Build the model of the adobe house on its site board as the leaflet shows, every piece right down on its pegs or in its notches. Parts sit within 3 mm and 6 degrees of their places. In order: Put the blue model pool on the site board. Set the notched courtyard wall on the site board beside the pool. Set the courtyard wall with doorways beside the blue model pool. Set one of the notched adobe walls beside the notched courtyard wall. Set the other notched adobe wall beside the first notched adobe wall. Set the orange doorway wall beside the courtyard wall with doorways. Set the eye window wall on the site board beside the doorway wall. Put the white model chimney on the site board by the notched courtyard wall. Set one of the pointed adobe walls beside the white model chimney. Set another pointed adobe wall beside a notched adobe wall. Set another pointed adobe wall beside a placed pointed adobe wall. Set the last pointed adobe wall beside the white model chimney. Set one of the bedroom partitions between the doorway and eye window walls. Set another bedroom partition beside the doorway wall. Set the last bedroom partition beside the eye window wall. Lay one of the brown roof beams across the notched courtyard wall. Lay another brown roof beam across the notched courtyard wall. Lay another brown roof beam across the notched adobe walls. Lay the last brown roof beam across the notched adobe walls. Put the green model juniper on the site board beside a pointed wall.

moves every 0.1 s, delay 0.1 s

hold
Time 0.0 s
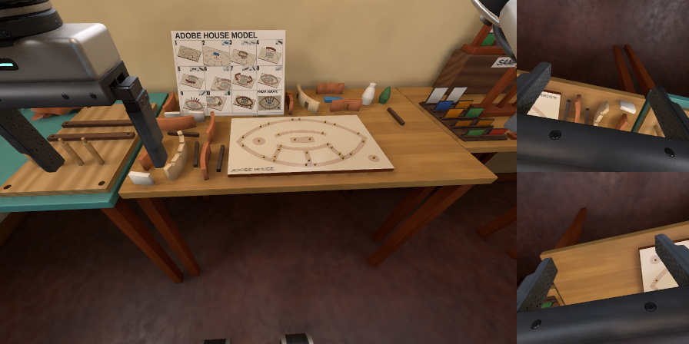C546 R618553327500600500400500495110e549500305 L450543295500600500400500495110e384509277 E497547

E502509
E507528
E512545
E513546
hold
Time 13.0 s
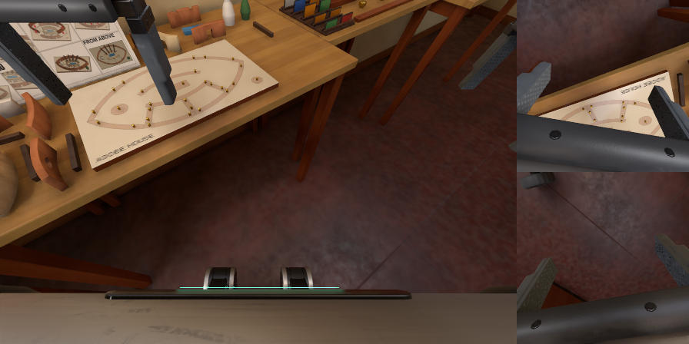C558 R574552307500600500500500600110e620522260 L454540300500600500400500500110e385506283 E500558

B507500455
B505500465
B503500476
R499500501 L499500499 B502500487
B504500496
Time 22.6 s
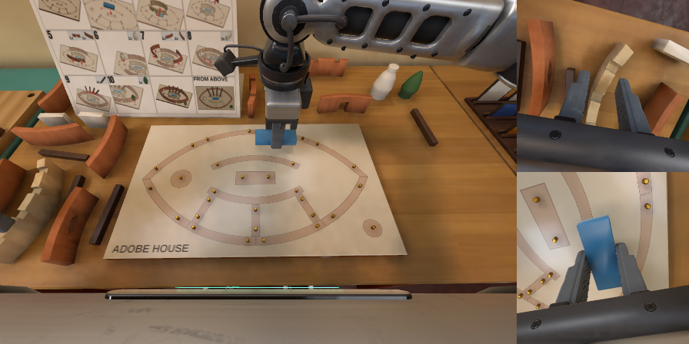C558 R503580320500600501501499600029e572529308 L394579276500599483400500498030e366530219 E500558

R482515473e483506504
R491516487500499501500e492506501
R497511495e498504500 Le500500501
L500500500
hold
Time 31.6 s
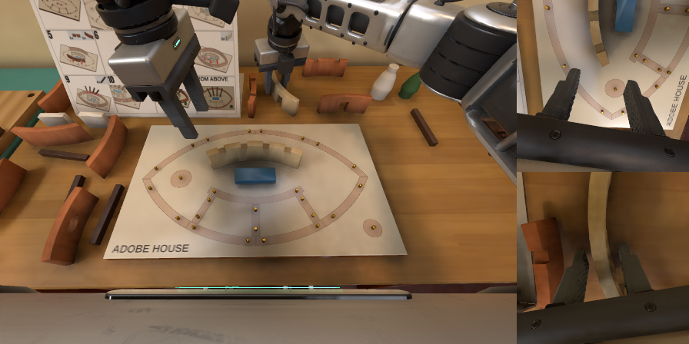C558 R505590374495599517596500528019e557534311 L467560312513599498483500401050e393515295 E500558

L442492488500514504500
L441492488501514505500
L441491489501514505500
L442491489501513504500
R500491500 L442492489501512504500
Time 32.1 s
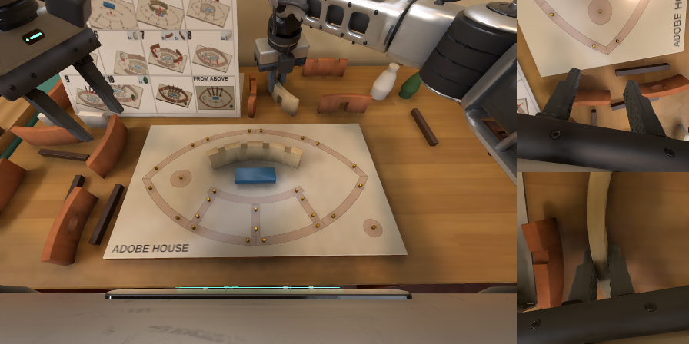C558 R505590374495599516596500528014e557534311 L434555306505600498458501409050e373518273 E500558

R500480499 L442493490501512504500
R499467491500498500500 L446496490501510503500
R498459480500494500500 L453501491501507502500
R497465466500488500500 L469508494500504502500
R496479453499482500500 L484513497
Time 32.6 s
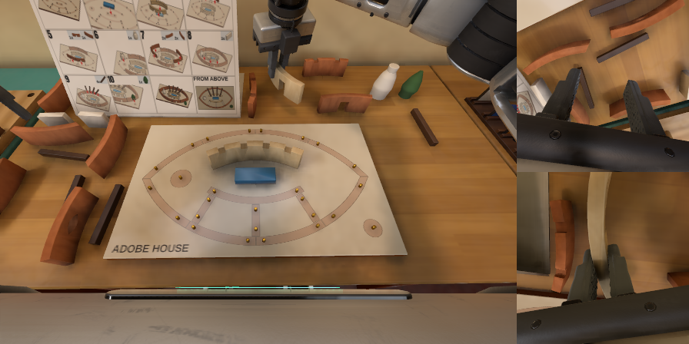C558 R505575368494598517594500535014e561527311 L407553300501600500443501418050e365524249 E500558

R496491446499478499500 L494511499
R495496444499476500500
R495499444499474500500
R495500445499473500500
R494500445499472500500
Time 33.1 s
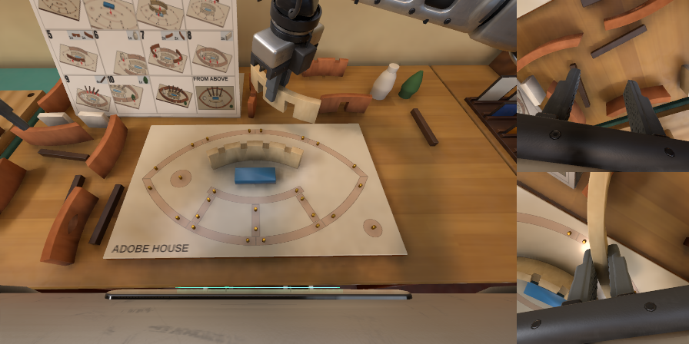C558 R502570338488598513570499572014e575526307 L404557300500600500443500418050e364525245 E500558

R494500445499472500500
R495500445499473500500
R494500445499473500500
R489500445499475500500
R484501446499477500500
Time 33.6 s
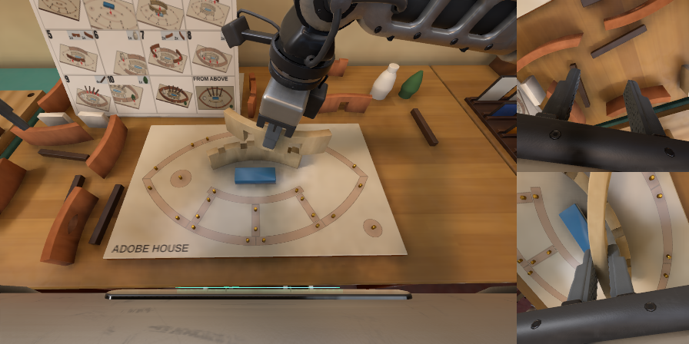C558 R499570308483598505525499597014e580527305 L404556300500600500443500418050e364525245 E500558

R483513458499481500500
R486527475499486500500e484512506 Le500499500
R492529489499492500500
R497523496
R499513499 L500500500
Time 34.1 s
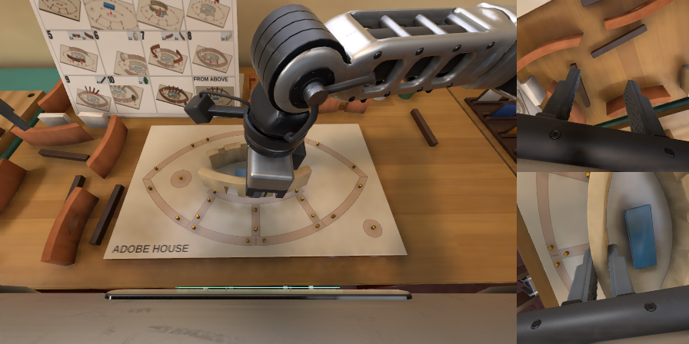C558 R492579292483599499499500600014e572531308 L404557300500600500443500418050e364525245 E500558

R500504500
hold
hold
R500501501
R501502501500501500500
R501504500
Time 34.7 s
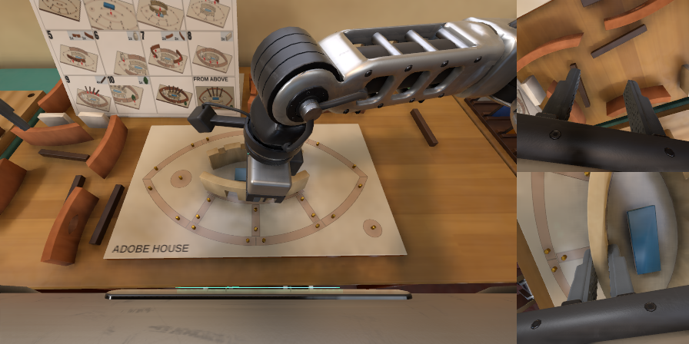C558 R492583292483599499499500600014e572533308 L404557300500600500443500418050e364525245 E500558

R500505500
R500505500
R500505500
R500505500
R500504500
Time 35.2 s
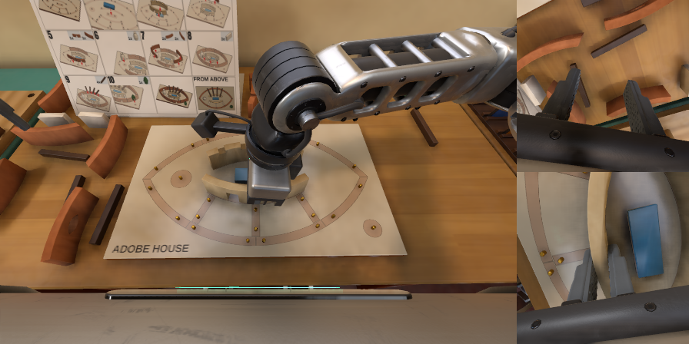C558 R492586292483598499500500600014e572535308 L404557300500600500443500418050e364525245 E500558

hold
hold
R500500500
hold
hold
hold
R500500500500500500514
R500500500500500500511
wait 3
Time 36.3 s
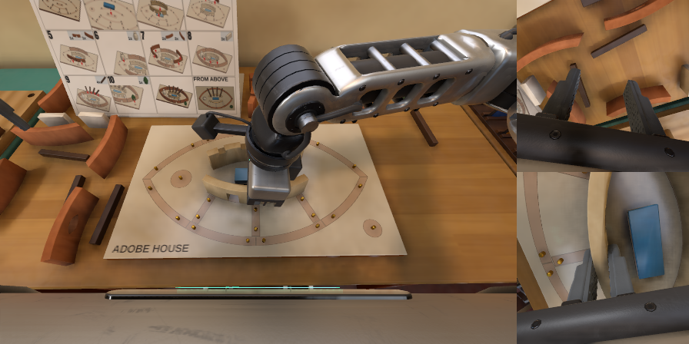C558 R492586292483598500500500600014e572535308 L404557300500600500443500418050e364525245 E500558

hold
R500496500
R500486500
R500472500
R501456502
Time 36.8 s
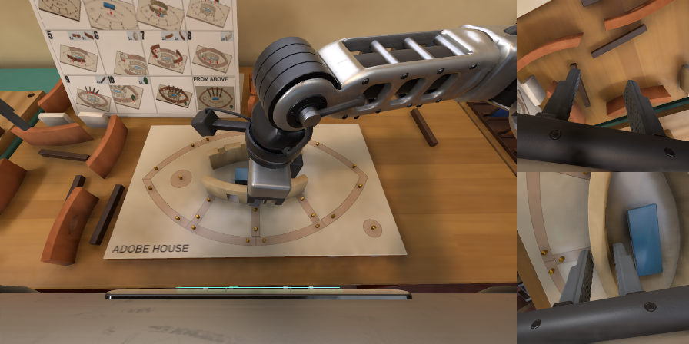C558 R492583292483598500500500600025e572534308 L404557300500600500443500418050e364525245 E500558

R504450510501500499518
R512457527502500498500
R519472543503500498500
R524492552505500498500
R525507556506501498500
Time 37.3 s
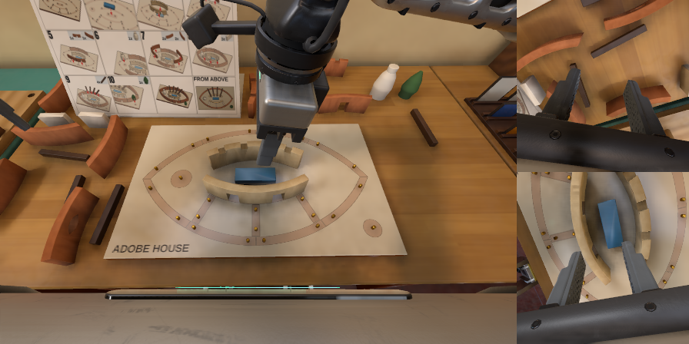C558 R497561303485599503500497600043e576522307 L404557300500600500443500418050e364525245 E500558

R526513558506501497500
R526513558507501496500
R526513558508500496500
R526513558508500497500
R526514558508501497500
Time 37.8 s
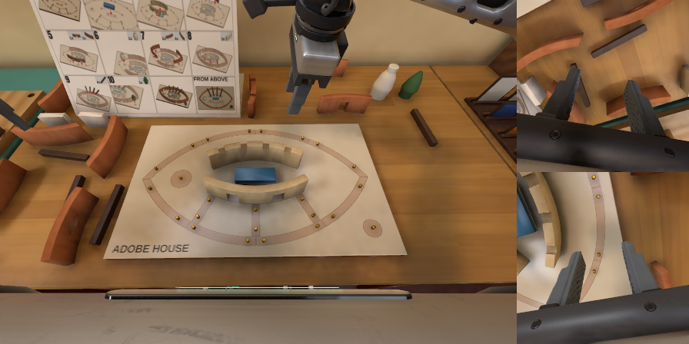C558 R511567335490598514500486599043e584526303 L404557300500600500443500418050e364525245 E500558

R526513558508501497500
R526513558508500496500
R525513558508500497500
R525513558508501497500
R525513556507501497500
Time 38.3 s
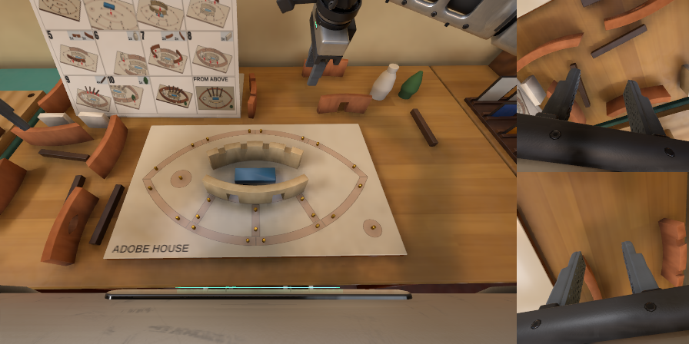C558 R526574367496596527499473596043e582528304 L404557300500600500443500418050e364525245 E500558

R522511550505500498500
R517509542504500498500
R512507531504500499500
R507505519
R503502509
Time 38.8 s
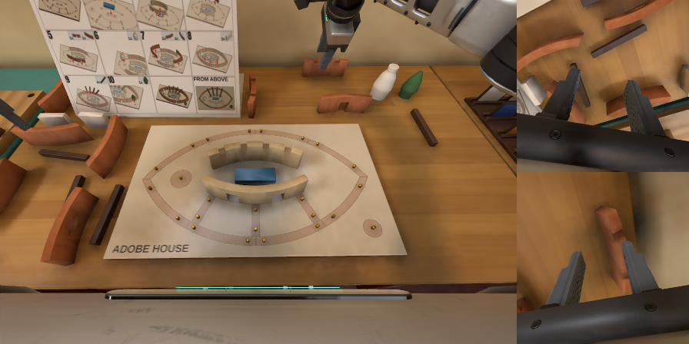C558 R537579390499594534499466594043e571531308 L404557300500600500443500418050e364525245 E500558

hold
hold
hold
R504505502
R508511505
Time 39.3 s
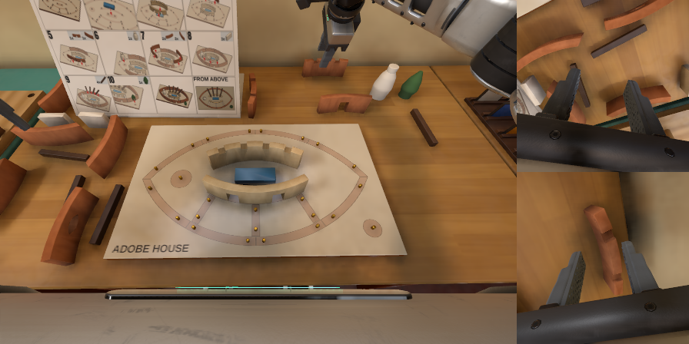C558 R538580394499593536499464593043e570531309 L404557300500600500443500418050e364525245 E500558

R510518507
R510521508
R507518507
R502513505
R500507502
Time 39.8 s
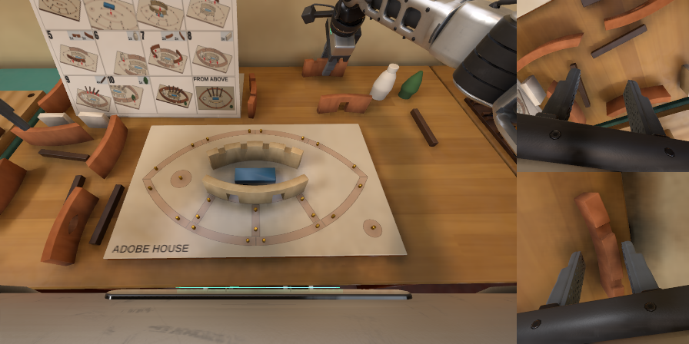C558 R543589397499593536499464593043e567535309 L404557300500600500443500418050e364525245 E500558

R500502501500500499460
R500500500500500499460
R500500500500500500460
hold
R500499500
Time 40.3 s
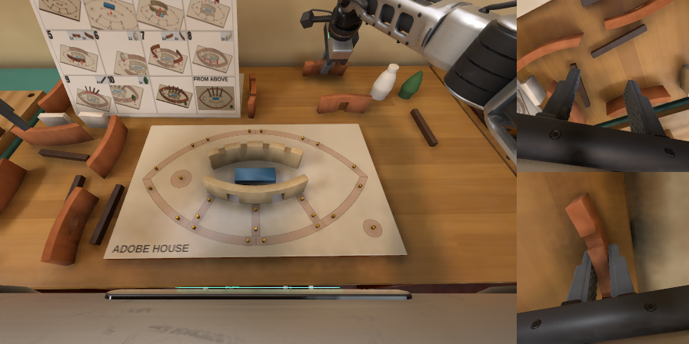C558 R543590398500593536499464593014e566536310 L404557300500600500443500418050e364525245 E500558

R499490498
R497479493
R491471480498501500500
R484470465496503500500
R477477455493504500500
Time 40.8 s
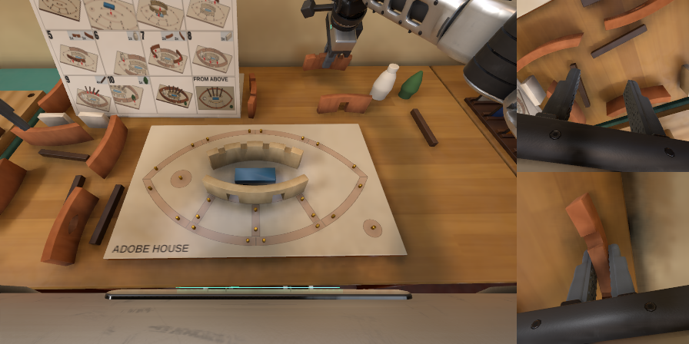C558 R541583393500594535499465594015e571532308 L404557300500600500443500418050e364525245 E500558

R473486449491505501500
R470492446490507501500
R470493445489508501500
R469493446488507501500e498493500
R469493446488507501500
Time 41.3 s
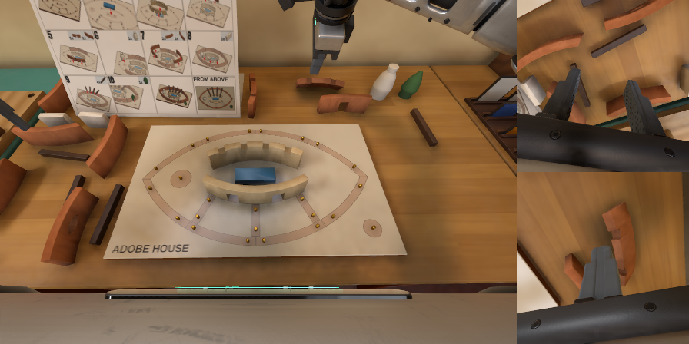C558 R526574366502598520510479597000e578528306 L404557300500600500443500418050e364525245 E500558

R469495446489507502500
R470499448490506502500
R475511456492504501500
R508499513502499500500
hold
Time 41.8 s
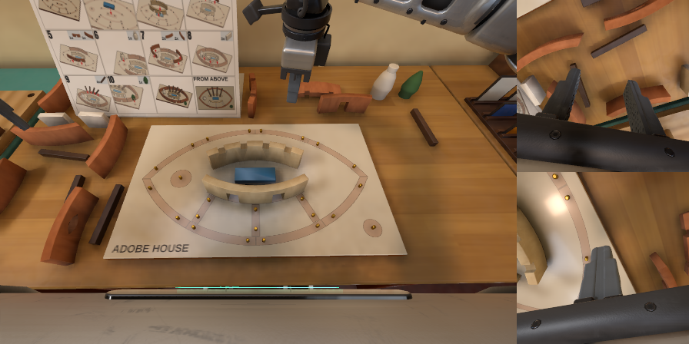C558 R511574339501600503521497598000e575527307 L404557300500600500443500418050e364525245 E500558

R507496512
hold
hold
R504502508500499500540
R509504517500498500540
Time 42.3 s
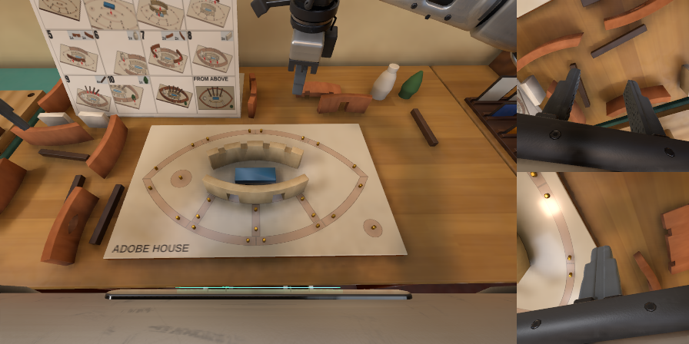C558 R515572346501600507519493598000e576526307 L404557300500600500443500418050e364525245 E500558

R514507528499497500540
R518510537497496500530
R521512542497495500500
R521513543497494500500
R519515537498495500500
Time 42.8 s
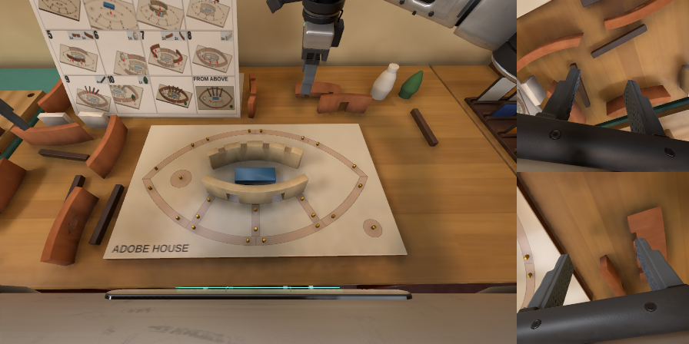C558 R522575360501600504514496599070e572528308 L404557300500600500443500418050e364525245 E500558

R514517529499497500500
R509517518500498500500
R504515508
R501509502
hold
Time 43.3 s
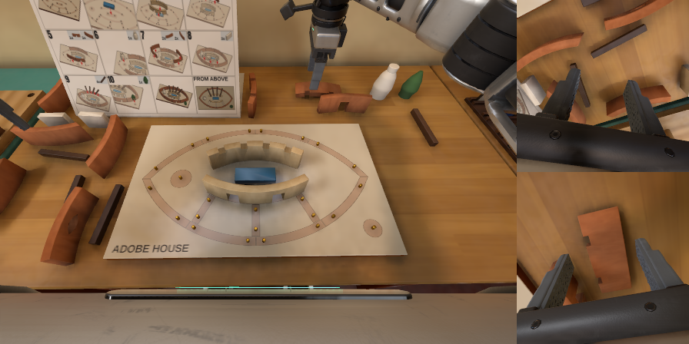C558 R530585376500600500507500600070e562531311 L404557300500600500443500418050e364525245 E500558

hold
hold
R500509501
R501517502
R500520501500501500500
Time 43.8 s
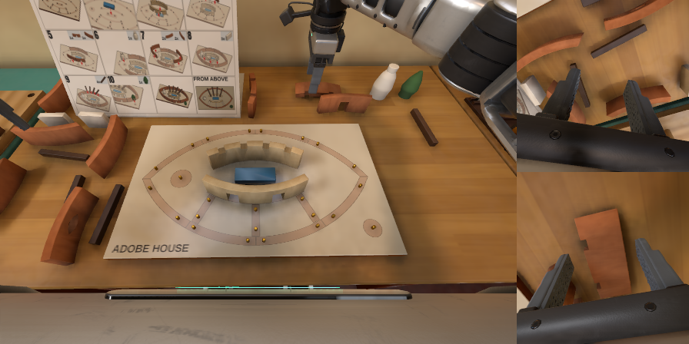C558 R530588376500600501507499600070e561532311 L404557300500600500443500418050e364525245 E500558

R500516500
R500509500
R500503500500500500460
R500500500500500500460
R500500500500500500460
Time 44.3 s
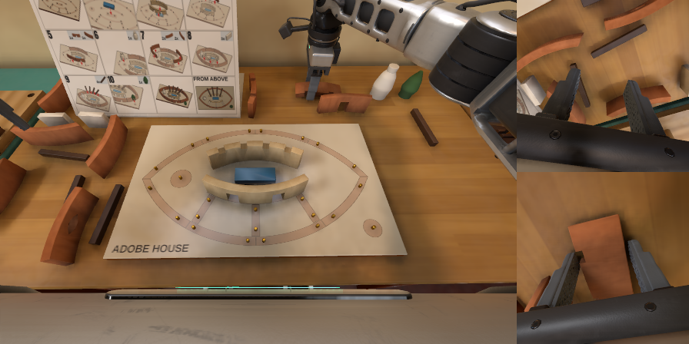C558 R530594376500600501508499600056e561535310 L404557300500600500443500418050e364525245 E500558

R500500500500500500490
R500500500500500500490
R500500500500500500490
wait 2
R500498500 L501500500500499500484
R500488500 L509498500498495501500
R498476497499501500500 L519495500497490502500
R493465485496507501500 L530492501494482503500
R486459472492515502500 L538490501491474503500
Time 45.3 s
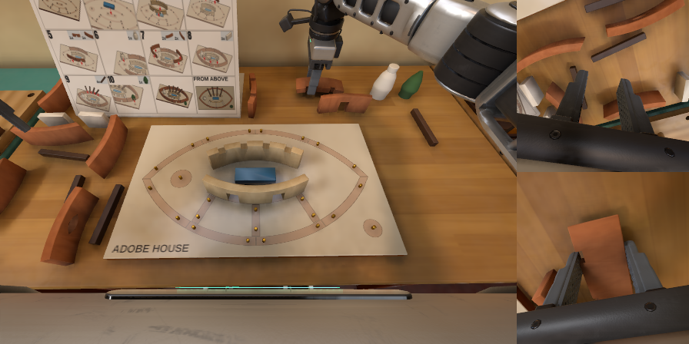C558 R530588376500600500509500600047e561533311 L408556300499600497449497414034e365524250 E500558

R482465463488522503500 L542490500489468503500
R477473457486527504500 L541491499487466502500
R476477456485529506500 L539491500487465500500e516488531
R475479456485531509500 L539490500487464498500e513489522
R475480457485532511500 L539490500488463496500e511492516
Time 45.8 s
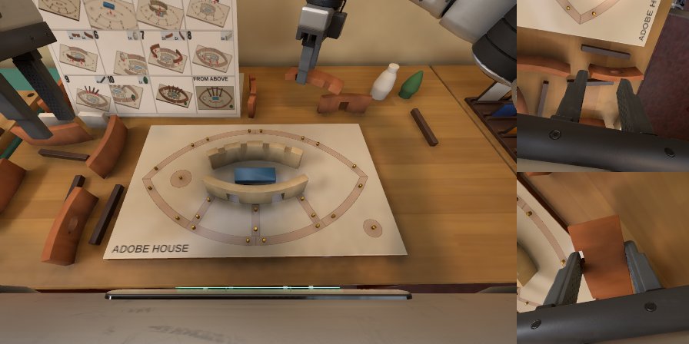C558 R519571356489598482548521585047e569528309 L430550300503597475505475403034e373518272 E500558

R475480459486532513500 L539491501488463495500
R474480461488532514500 L539491502489464493500
R473480461490532515500 L540490503490464491500
R473478461492531516500 L541489504491464490500
R473478460494529516500 L542489505493464489500
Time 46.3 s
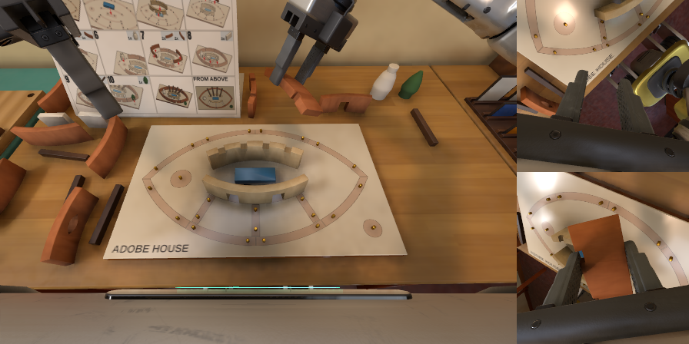C558 R505560334453586479577551537047e585533303 L452545301535588466560452436034e377516278 E500558

R474482461496525514500 L544489506495465488500
R477488464498519512500 L544490507496466488500e498495495
R485499475499512508500 L542493508498470490500
R492508487499506504500 L538498507500477491500
R497508495 L526506504500486494500
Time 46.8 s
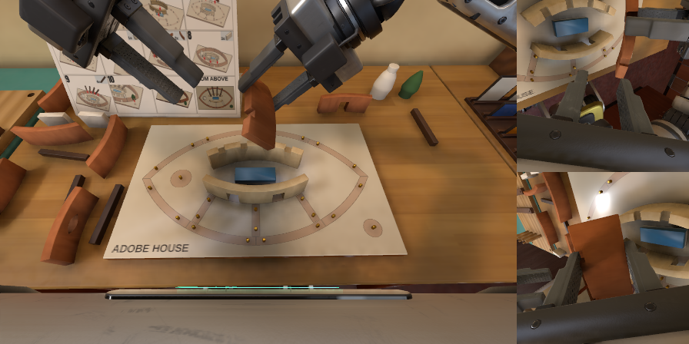C557 R493552315430572499572570503047e596536295 L476539304566575491574434487034e377514278 E500558

L512511502500493497500
L504509500
hold
L500500500501500500500
hold
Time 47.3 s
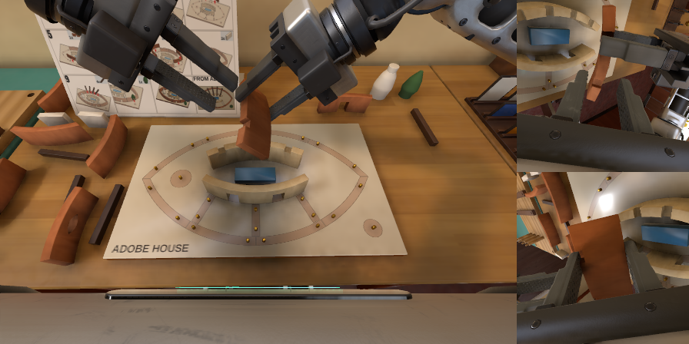C558 R492554313429571500571571501047e597537294 L484543305571571500571429497034e378514279 E500558

L501501500
L506507500
L512513499
L517517500501500500500
L519520500502499501500
